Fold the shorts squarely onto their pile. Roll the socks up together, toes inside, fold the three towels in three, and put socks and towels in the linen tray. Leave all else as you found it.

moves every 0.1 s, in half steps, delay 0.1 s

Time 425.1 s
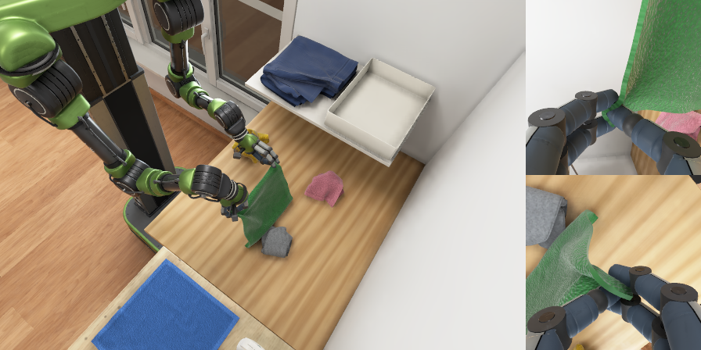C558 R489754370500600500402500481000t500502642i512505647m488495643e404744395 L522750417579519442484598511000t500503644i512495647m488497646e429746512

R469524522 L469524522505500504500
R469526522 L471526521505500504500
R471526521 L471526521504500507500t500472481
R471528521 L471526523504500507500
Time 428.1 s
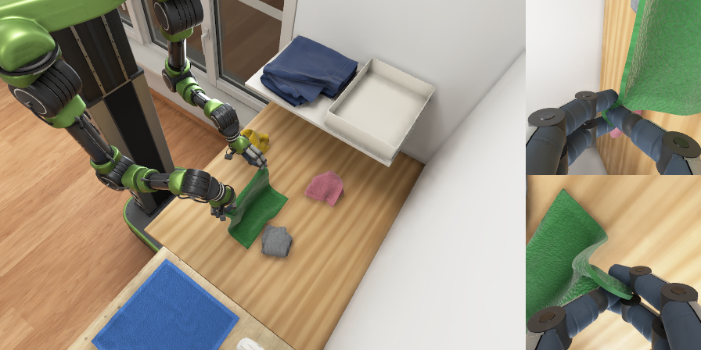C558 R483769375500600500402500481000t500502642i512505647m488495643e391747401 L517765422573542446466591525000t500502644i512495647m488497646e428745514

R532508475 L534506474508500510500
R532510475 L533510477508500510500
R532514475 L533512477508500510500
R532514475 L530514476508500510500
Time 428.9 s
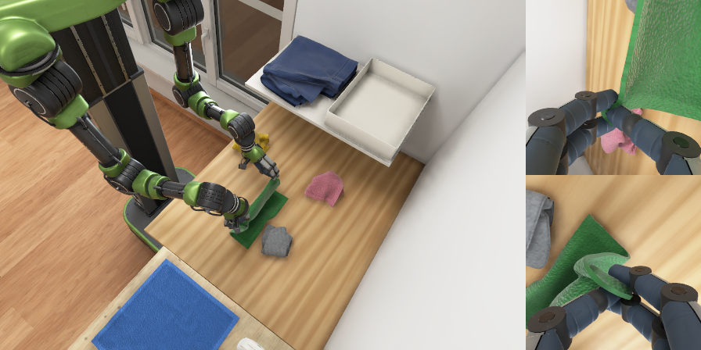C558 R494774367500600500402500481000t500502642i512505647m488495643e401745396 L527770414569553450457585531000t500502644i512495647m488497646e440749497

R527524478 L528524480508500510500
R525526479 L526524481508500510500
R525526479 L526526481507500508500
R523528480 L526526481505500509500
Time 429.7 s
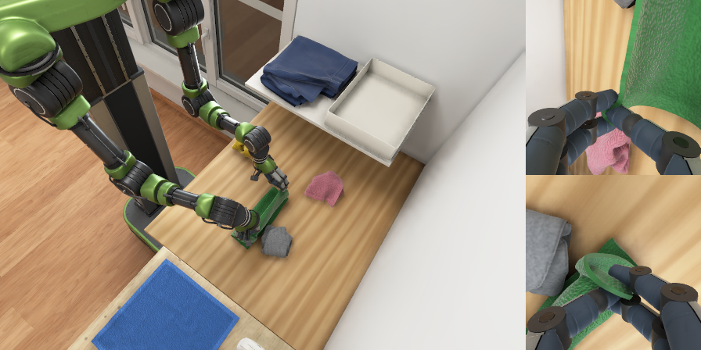C558 R502783360500600500402500481000t500502642i512505647m488495643e407742392 L536779407563563454449578537000t500502644i512495647m488497646e450749487

L503504498
L498500501501500502500
hold
L498498501
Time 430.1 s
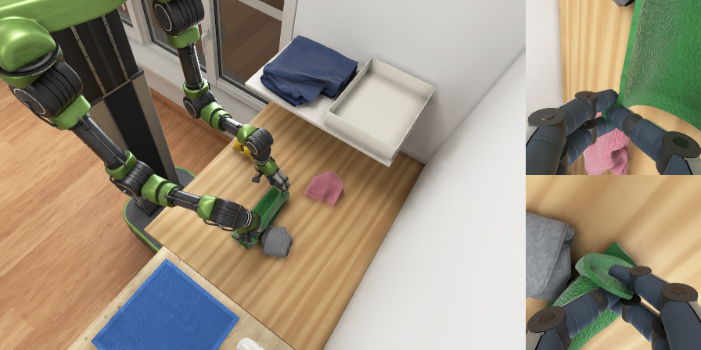C558 R503784360500600500402500481000t500502642i512505647m488495643e408742392 L536780407562564455448577538000t500502644i512495647m488497646e451749486

hold
R500502500 L500502500
R501506497501500497500 L500506500501500502500
R501514497502498495500 L501514502
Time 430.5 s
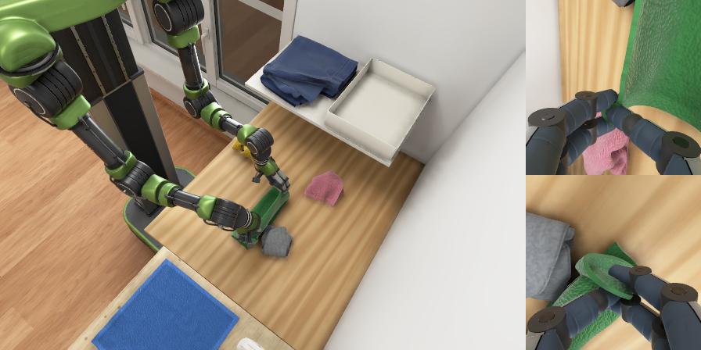C558 R503785360500600500402500481000t500502642i512505647m488495643e408742392 L537781407562564455448577538000t500502644i512495647m488497646e452749486

R501522497502498492500 L501522502502500503500
R498526501501498490500 L499530503505500504500
R495526503501502486500 L496530505
R490526508502504483500 L490528510
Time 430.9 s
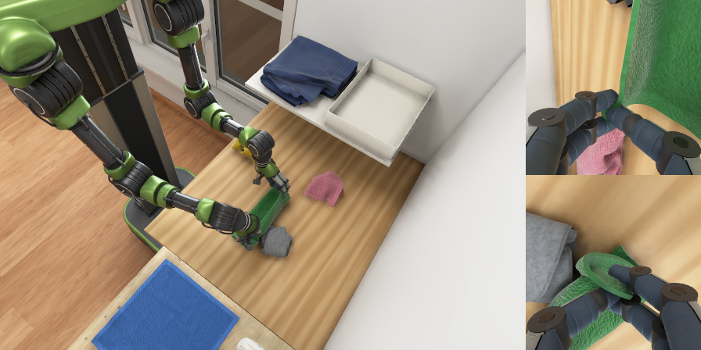C558 R504789360506600502402506480000t500502642i512505647m488495643e405743393 L537785407561566456447575539000t500502644i512495647m488497646e452749485

R487522510501508481500 L484526516
R484518511503508480500 L480522518
R482516512503506480500 L480518518497500499500
R481514511503504477500 L482516517496500497500
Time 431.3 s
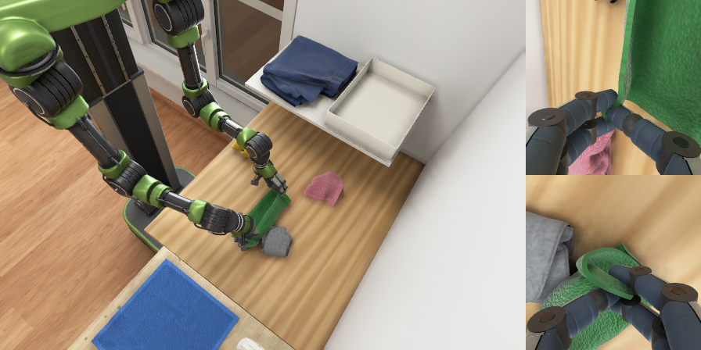C558 R502792361517599503403517484000t500502642i512505647m488495643e398746396 L534789410561566456447575539000t500502644i512495647m488497646e449749488

R479514512504502475500 L481518520495500496500
R479512512503502473500 L480516518497500495500
R480512513503500473500 L479516521497500495500
R480512513503500473500 L478514519496500493500
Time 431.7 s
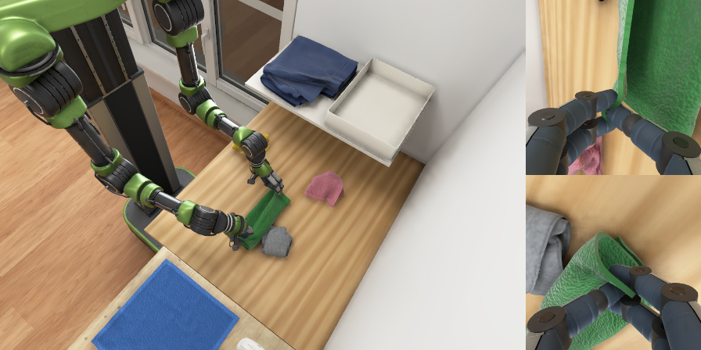C558 R499794363531595505406531485000t500502642i512505647m488495643e389748399 L531792412562564455449577538000t500502644i512495647m488497646e445749492

R480512513503500473500 L479516521494500494500
R478514514503500473500 L480516518494500494500
R478514514503500473500 L481516520494500494500
R478514514503500473500 L479518521496500493500
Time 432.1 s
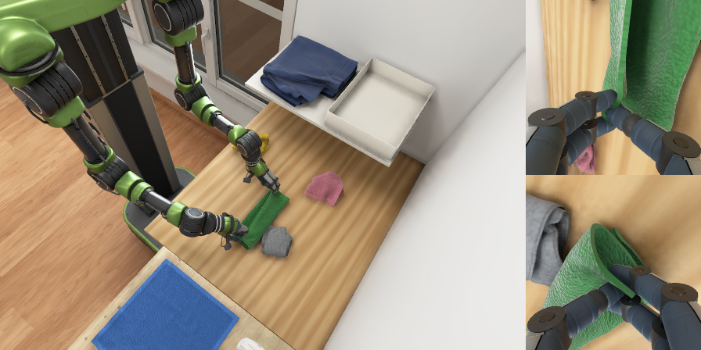C558 R496797366545589507412546486000t500502642i512505647m488495643e381749403 L528795415565560453451580535000t500502644i512495647m488497646e440749497

R479514516505500472500 L479518521496500493500
R481512515504500475500 L482516517496500493500
R484508511503502480500 L484512513
R489504509501502486500 L490508510498500497500
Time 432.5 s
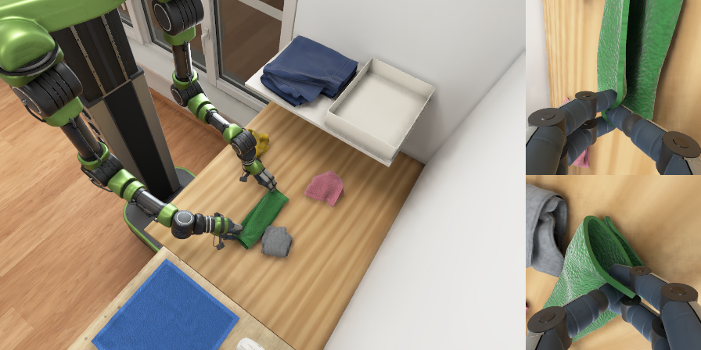C558 R493799368558581509420558487000t500502642i512505647m488495643e375749407 L525798418567557452454582534000t500502644i512495647m488497646e436748501

R493502504 L494504506
hold
hold
hold
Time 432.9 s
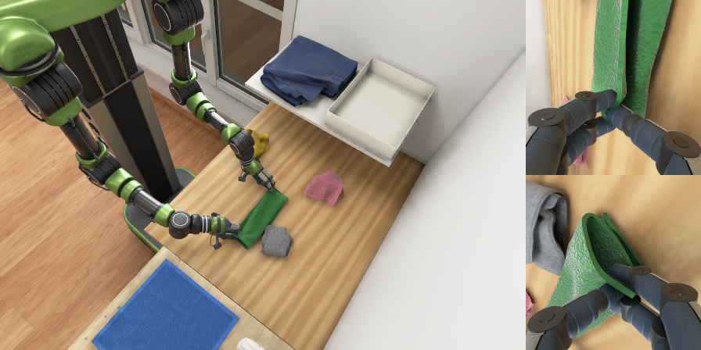C558 R493799369560579509422561488000t500502642i512505647m488495643e374749408 L525798419567556452455583533000t500502644i512495647m488497646e436748502

R495498503t500521486m500484490 L496500505t500473482
R492498507t500512492i500483490m500493495 L494498506t500483488i500516490m500514491
R494498506t500494500i500500496m500510501 Lt500502497i500499497m500498497
R497496504t500480503i500512499m500517502 L498496501t500516501i500487500m500486500
R504494503t500477505i500515500m500518503 L502494499t500519502i500485500m500484501
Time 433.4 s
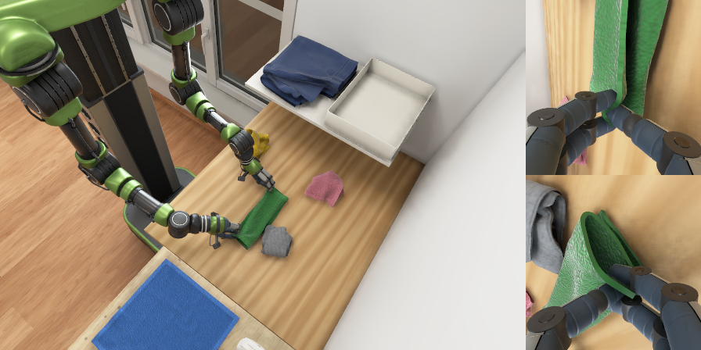C558 R492799369560579509422561488000t500501641i512505646m488498643e373749408 L524798419567556452455583533000t500503643i512495645m488496645e435748503

R505494502t500474506i500517501m500520504 L503492498t500519503i500486501m500484502
R505494502t500480504 L502492499t500509501i500493500m500492501
R503494501t500496501i500503500 L500492500t500501500i500498500m500498500
R496496500t500503500i500499500 L495494503t500498500i500501500
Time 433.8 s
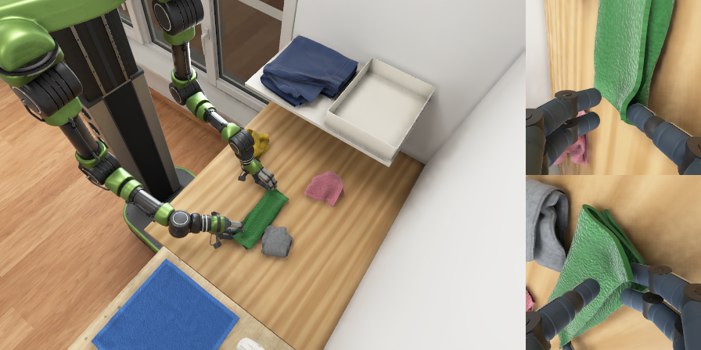C558 R493798369560579509422561488026t500476646i512521647m488517646e374749408 L525797419567556452455583533025t500522645i512480646m488480647e435748502

R488496500i500497500 L490496508
R476498498 L483498514m500501500
R466498496 L478498522
R454494496 L470494528
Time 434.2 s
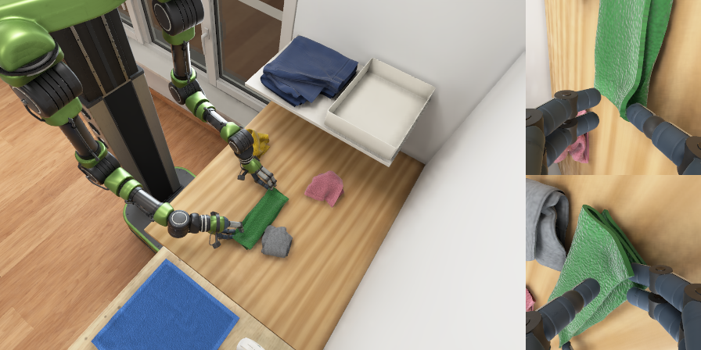C558 R491798369561579509422561488022t500480646i512519647m488519646e372749409 L523797420567556452455583533022t500520645i512481646m488481646e433748504

R447488495 L466486533
R445472496 L464470534
R447458500 L466456533
R457446501 L475446525
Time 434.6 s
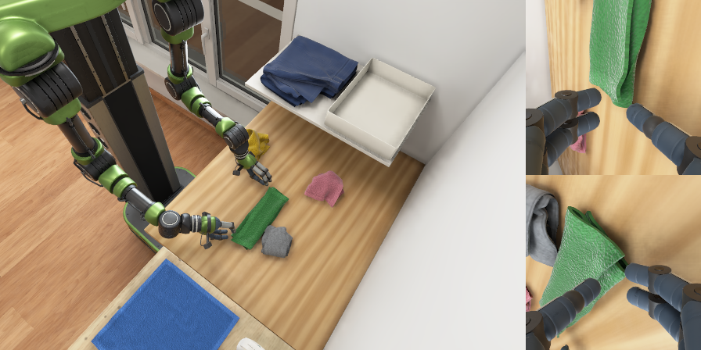C558 R483795368561579509422561488021t500480646i512518646m488519646e367749414 L518794425567556451455583533022t500520645i512481646m488481646e428746510

R469444501 L484446520
R480458502 L491460512
hold
hold
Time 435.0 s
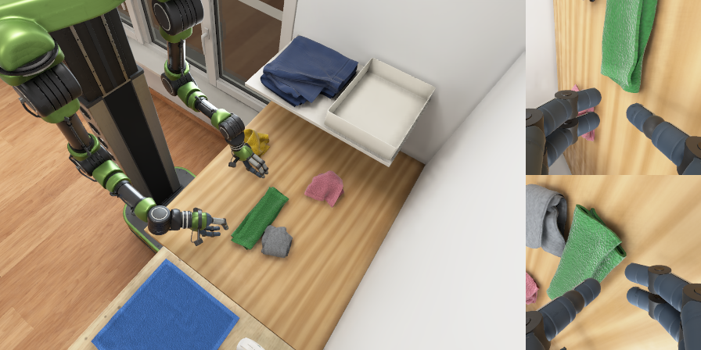C558 R478787368560579509422561488021t500480646i512518646m488519646e364748416 L515786428567556451455583533022t500520645i512481646m488481646e426745512

hold
hold
L511492496501498502500t500502500i500498500m500498500
L525486491502496503500
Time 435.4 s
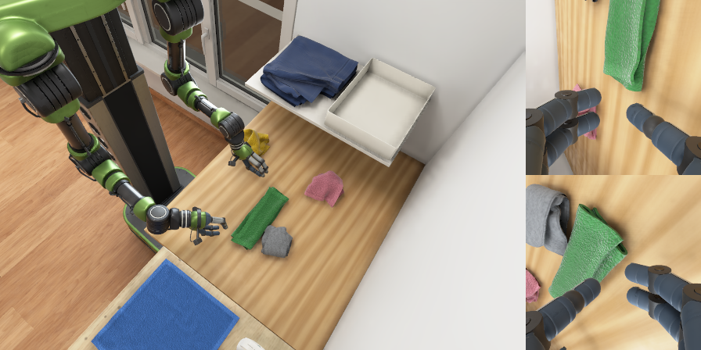C558 R477787368560579509422561488021t500480646i512518646m488519646e364748416 L515786428567556452455583533022t500520645i512481646m488481647e427745512

L546480484504492507500
L561480478506490510500
L572484473507488512500m500499500
L576488471510486513500
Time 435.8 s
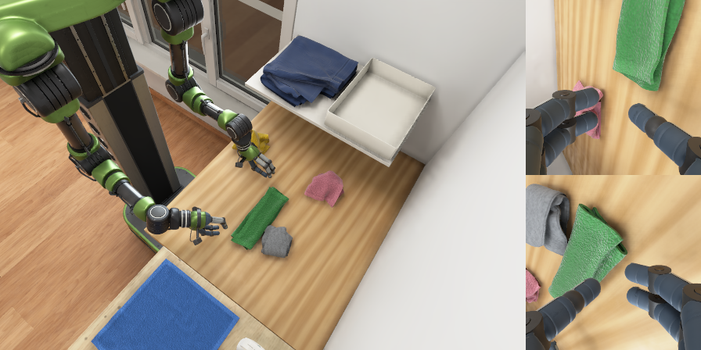C558 R477787368560579509422561488021t500480646i512518646m488519646e364748416 L524783425566561457449579533026t500522645i512479646m488479647e435748502

L577496470511486515500
L576500469509484516500
L576506469509484516500
L573510471508484514500
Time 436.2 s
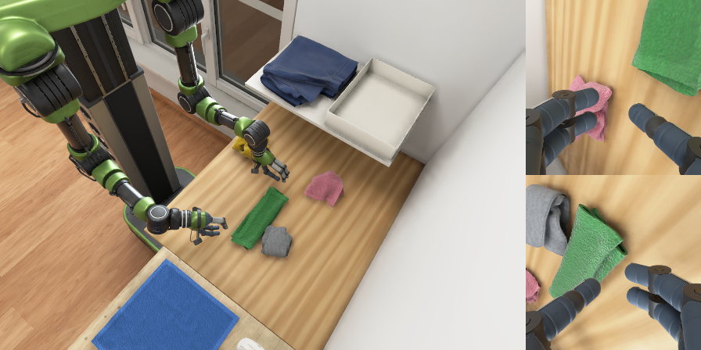C558 R478787368560579509422561488021t500480646i512518646m488519646e364748416 L538783420564569466439573532026t500522645i512479646m488479647e449749489

L562514475507488512500
L548512480506490510500
L528508489
hold
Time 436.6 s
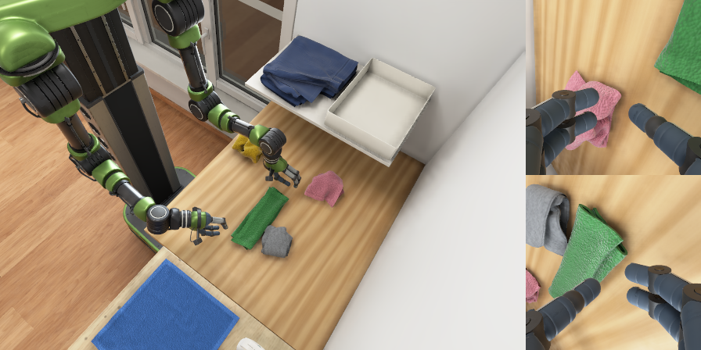C558 R478787368560579509422561488021t500480646i512518646m488519646e364748416 L547786416561574472433567531026t500522645i512479646m488479647e459748481

hold
hold
hold
hold
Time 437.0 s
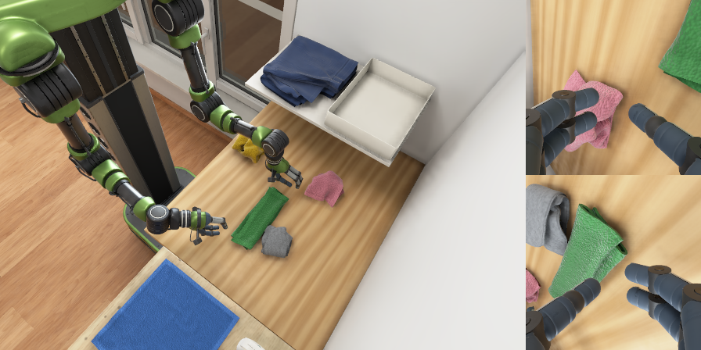C558 R477787368560579509422561488021t500480646i512518646m488519646e364748416 L547786416561574473432567530026t500522645i512479646m488479647e459747480

hold
B501500500
B503500500
B505500500
B506500500
B507500500
